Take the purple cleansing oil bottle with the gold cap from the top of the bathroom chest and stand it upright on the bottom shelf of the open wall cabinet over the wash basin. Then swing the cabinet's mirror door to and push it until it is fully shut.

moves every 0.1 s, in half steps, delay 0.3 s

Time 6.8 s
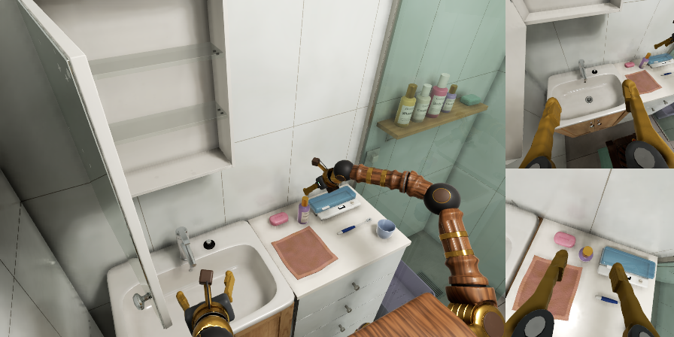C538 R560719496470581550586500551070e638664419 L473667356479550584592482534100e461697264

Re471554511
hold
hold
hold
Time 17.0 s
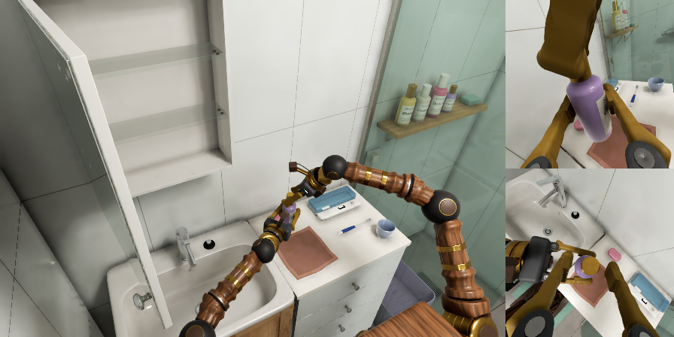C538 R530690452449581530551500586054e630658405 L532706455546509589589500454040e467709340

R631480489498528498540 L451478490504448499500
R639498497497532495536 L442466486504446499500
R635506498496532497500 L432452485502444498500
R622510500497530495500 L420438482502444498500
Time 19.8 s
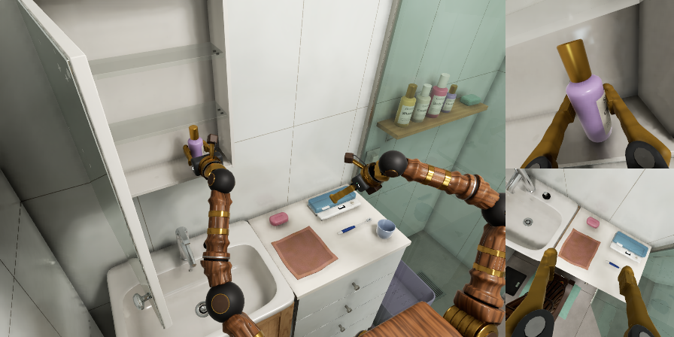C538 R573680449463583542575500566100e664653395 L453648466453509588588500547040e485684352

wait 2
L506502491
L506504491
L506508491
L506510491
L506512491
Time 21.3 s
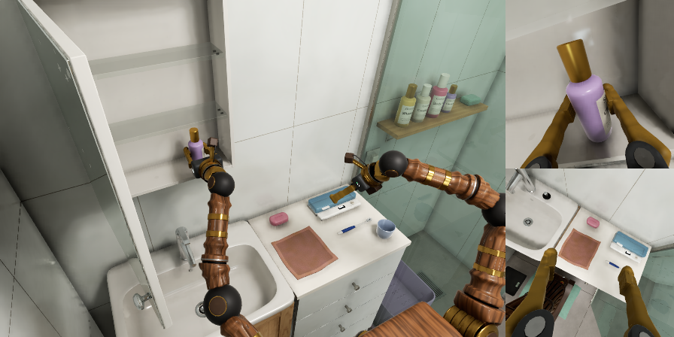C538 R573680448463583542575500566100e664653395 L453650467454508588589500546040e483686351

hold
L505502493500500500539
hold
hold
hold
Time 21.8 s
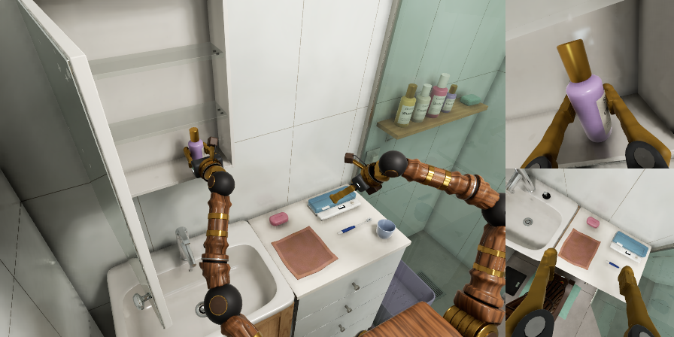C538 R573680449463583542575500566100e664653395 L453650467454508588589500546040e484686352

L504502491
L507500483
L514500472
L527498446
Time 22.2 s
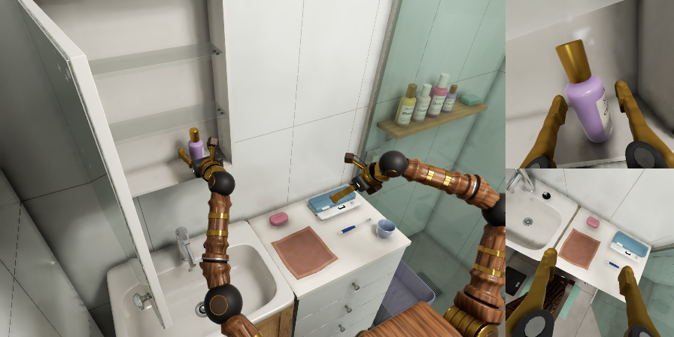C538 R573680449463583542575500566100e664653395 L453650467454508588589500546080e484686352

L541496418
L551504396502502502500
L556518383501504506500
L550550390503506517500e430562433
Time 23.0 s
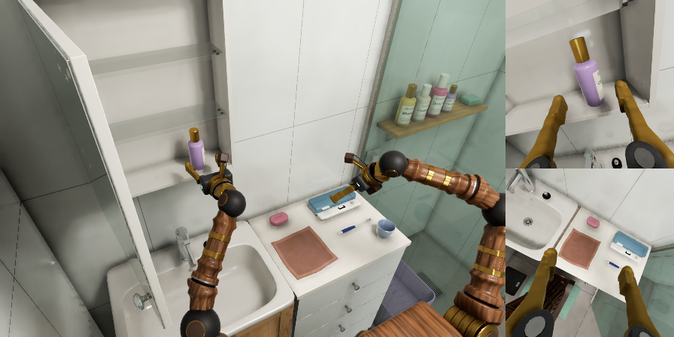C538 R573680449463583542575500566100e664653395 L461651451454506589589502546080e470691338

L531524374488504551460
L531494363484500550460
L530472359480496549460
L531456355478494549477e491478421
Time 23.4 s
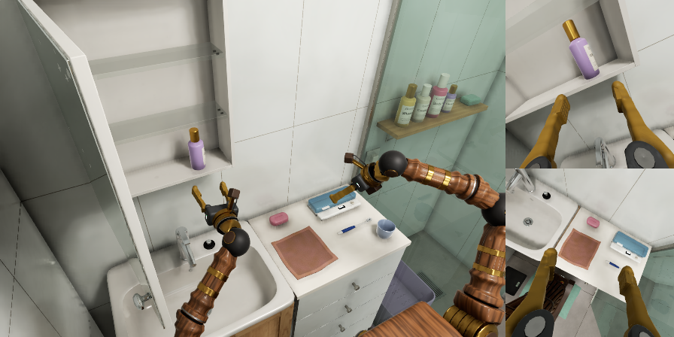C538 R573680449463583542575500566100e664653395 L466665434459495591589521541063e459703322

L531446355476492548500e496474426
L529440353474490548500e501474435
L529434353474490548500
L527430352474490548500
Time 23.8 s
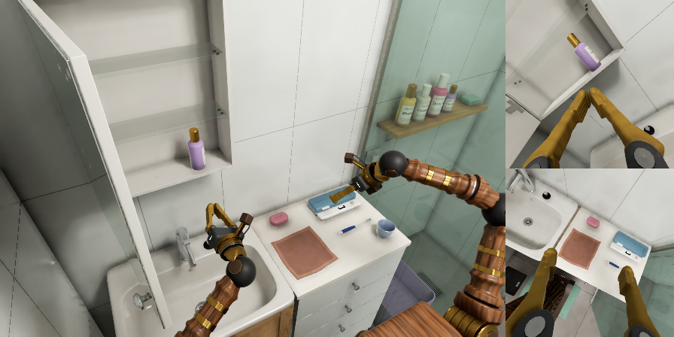C538 R573680449463583542575500566100e664653395 L471664416460493591581544539001e456701305

L525430352475488546500
L519432351473486546500
L515434350473484546500
L509438351473484546500
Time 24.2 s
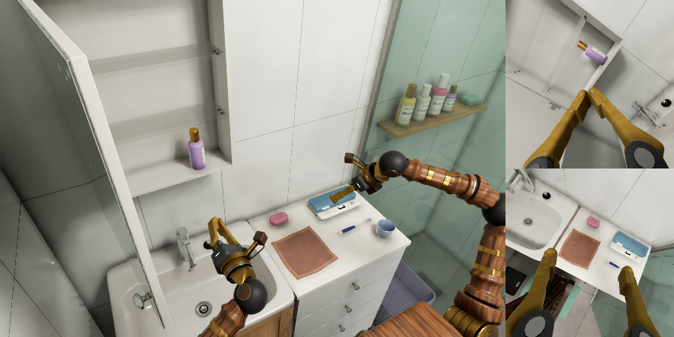C538 R573680449463583542575500566100e664653395 L475654392457494590563570535000e456696293

L503442350475482544500
L491450351477478542500
L480456353478474540500
L465468359480468539500
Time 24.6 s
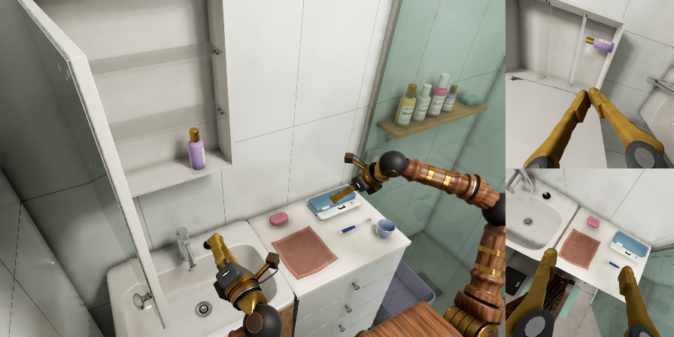C538 R573680449463583542575500566100e664653395 L478646372452495588544585528000e459692283

L451478364483462535500
L436490371485458534500
L424498379488456530500
L407500402489458526500
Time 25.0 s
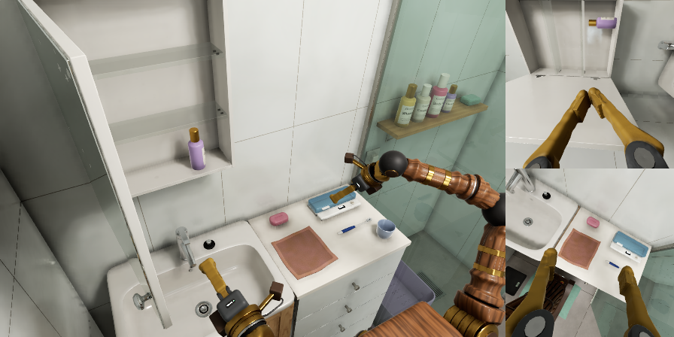C538 R573680449463583542575500566100e664653395 L476638347442494581517597520000e461692274

L392498430491462523500
L383492471493470517500
L382486509496480511500
L400486529498488508500
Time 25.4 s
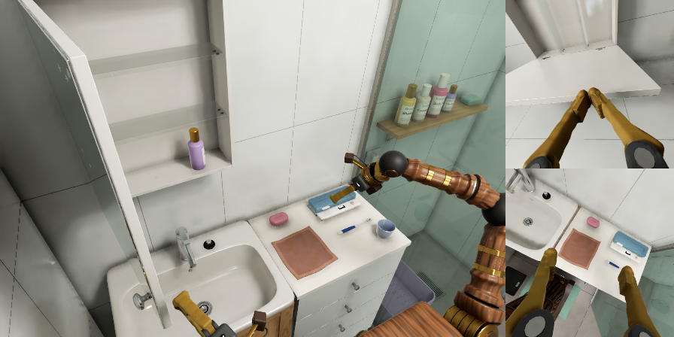C538 R573680449463583542575500566100e664653395 L465637329427488567497599514000e461699267

L426486534
L455492524
hold
L493496503500500500500
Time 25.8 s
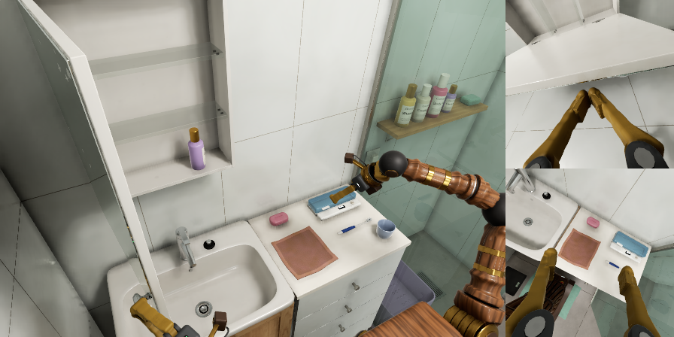C538 R573680449463583542575500566100e664653395 L447636327420484558488599509000e461706263

hold
hold
hold
hold
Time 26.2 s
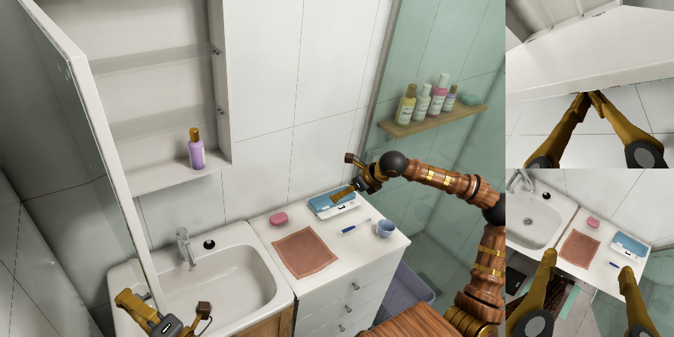C538 R573680449463583542575500566100e664653395 L441635331419483557486599509000e461706264

hold
L503496496
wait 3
L508498502
L517498509
L533498527500502500500
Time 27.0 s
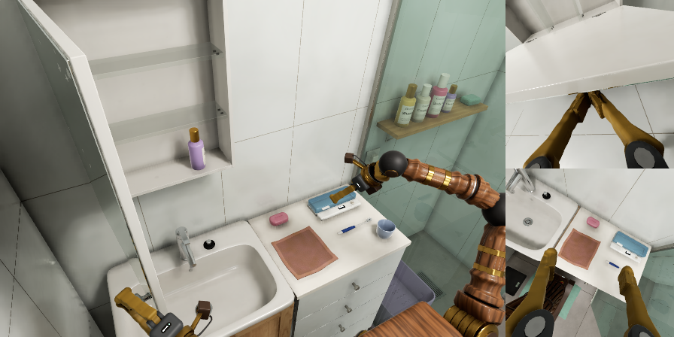C538 R573680449463583542575500566100e664653395 L441635331419484557487599509000e461706264

L550496545500504500500
L571496563
L585496578500506500500
L596498592500506500500
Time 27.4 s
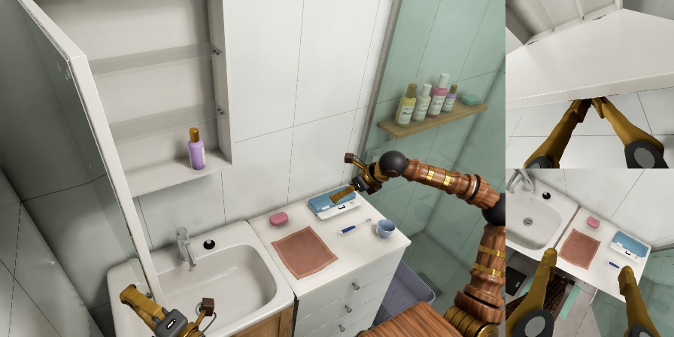C538 R573680449463583542575500566100e664653395 L443635332420484557487599509000e461705265

L599498599500508500500
L596498602e500424606
L593498606500508500500e506428613
L588498611500508500500
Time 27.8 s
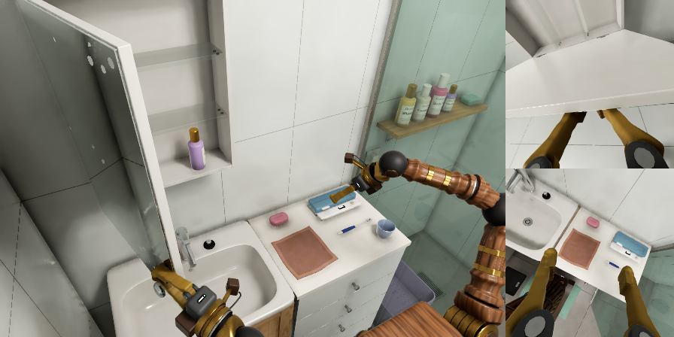C538 R573680449463583542575500566100e664653395 L456634345421484560487599510000e460696272

L584498614500510500500
L577498615500508500500
L573498618500508500500
L565498623500508500500
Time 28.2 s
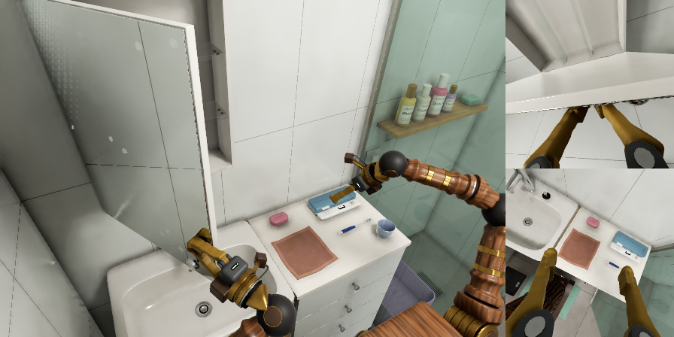C538 R573680449463583542575500566100e664653395 L470634362424484562487599510000e461684287

L560500628502510500500e532476618
L550500630502510500500e532486616
L543500633502510500500e533494612
L535498635500510500500e536498607
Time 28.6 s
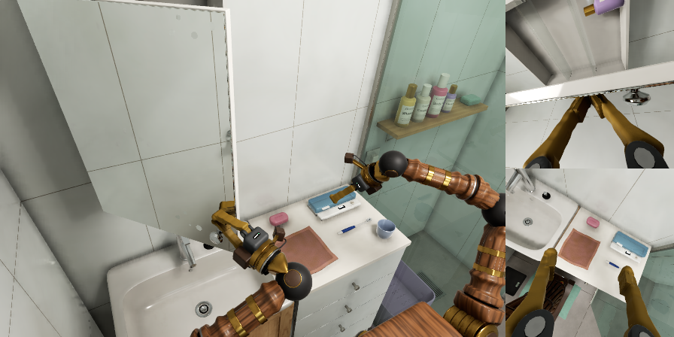C538 R573680449463583542575500566100e664653395 L479634379426484565488599511000e465675302

L526498636500510502500e537504603
L519498632500508502500
L511498629500508502500
L502500623502508500500
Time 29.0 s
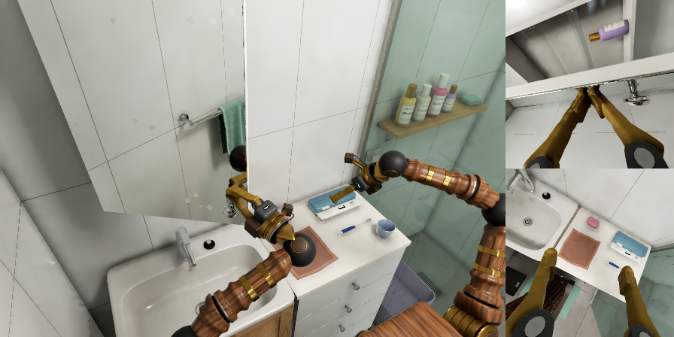C538 R573680449463583542575500566100e664653395 L486634400429484568489599512000e471671318

L498498616502508500500
L491500608502508500500
L487498599500508500500
L484498591
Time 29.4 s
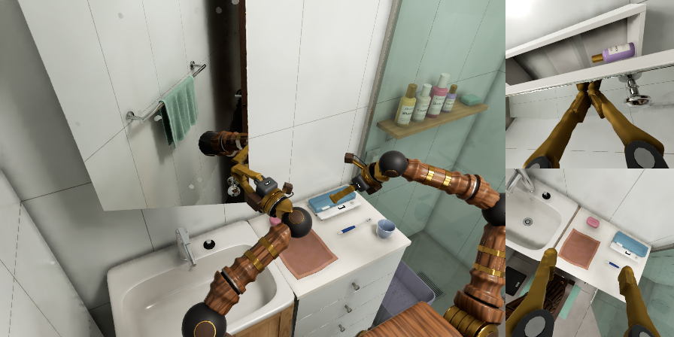C538 R573680449463583542575500566100e664653395 L487634423432484572489599512000e477671330

L482498582500506502500e533526561
L481498574502506502500e531528559
L479498565
L481498557502506500500
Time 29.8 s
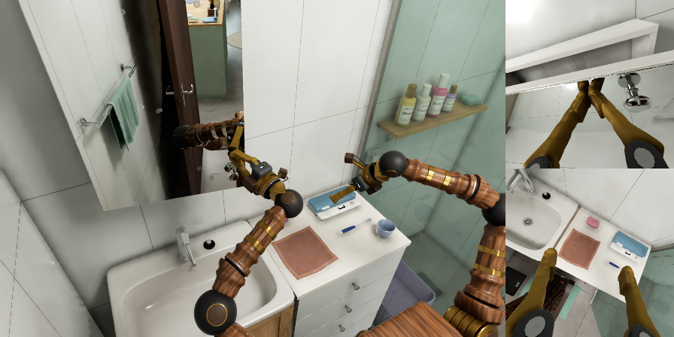C538 R573680449463583542575500566100e664653395 L485634439434484574490599512000e482671338

L482498549
L488498540500504500500
L489498535
L493498527500502500500
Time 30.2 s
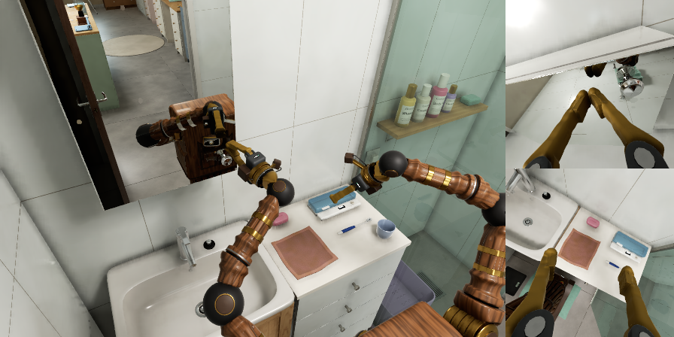C538 R573680449463583542575500566100e664653395 L482634450436483575489599513000e485673345

L494500519500502500500
L496500509
hold
hold
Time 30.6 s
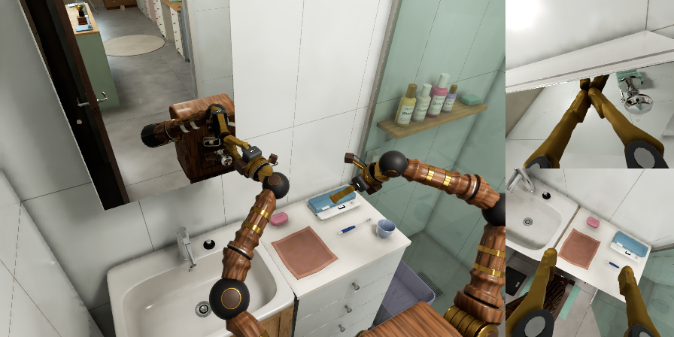C538 R573680449463583542575500566100e664653395 L480634456437483576490599513000e489674348

L500500502
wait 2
L504500491
L511500478
L525500448
L541498418500500500540
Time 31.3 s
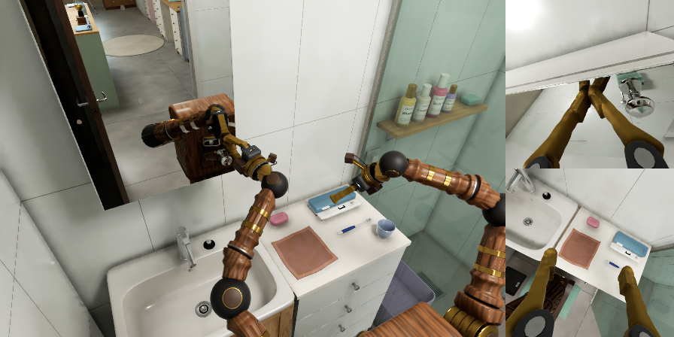C538 R573680448463583542575500566100e664653395 L480634457438484577490599513000e489674349

L549496396500500500540e467504471
L551498394500500500540
L544500411500500500540
L534498431500500500540
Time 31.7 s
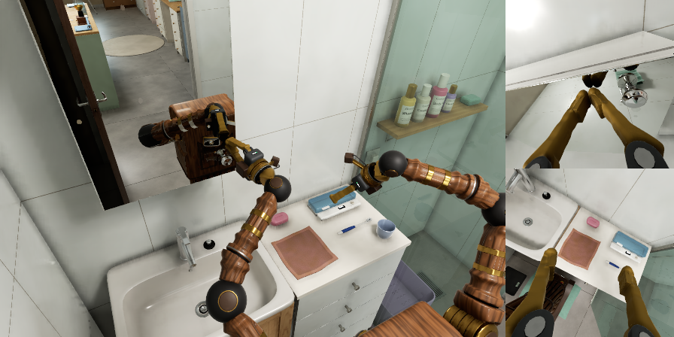C538 R573680449463583542575500566100e664653395 L482634452438483577490599513001e486673345

L521498457500500498540
L511498478500500498532
hold
L503498494
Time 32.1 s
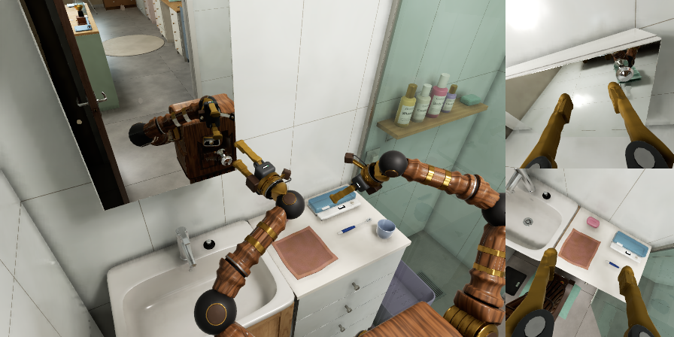C538 R573680449463583542575500566100e664653395 L489634438438483577489599513068e481672339

hold
hold
hold
hold
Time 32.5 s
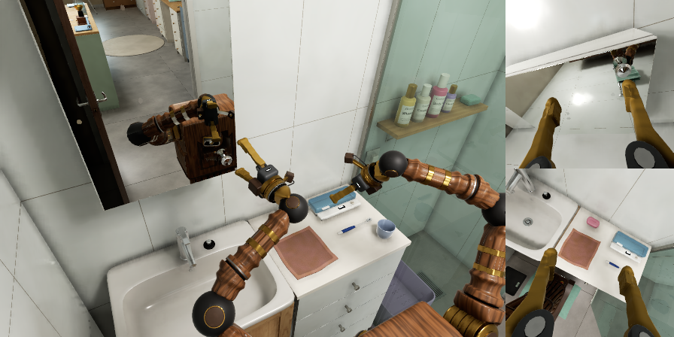C538 R573680449463583542575500566100e664653395 L490634436438483577490599513100e481672338

hold
hold
hold
hold
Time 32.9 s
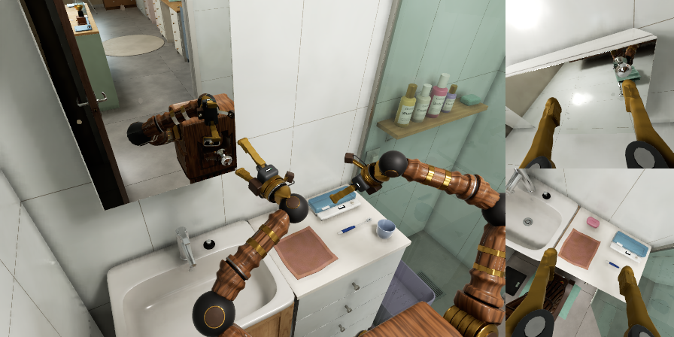C538 R573680449463583542575500566100e664653395 L491634436438484577490599513100e481672338

hold
hold
hold
hold
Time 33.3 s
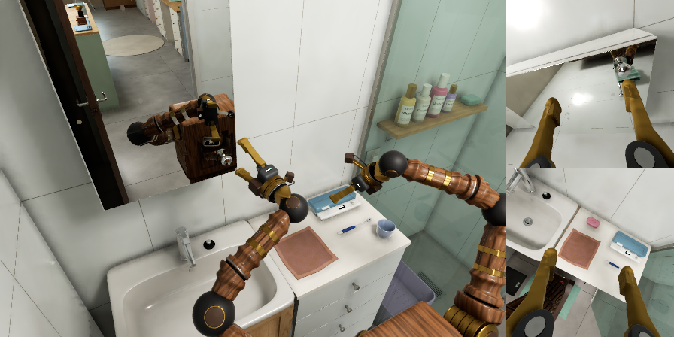C538 R573680449463583542575500566100e664653395 L491634436438484577490599513100e481672338

done
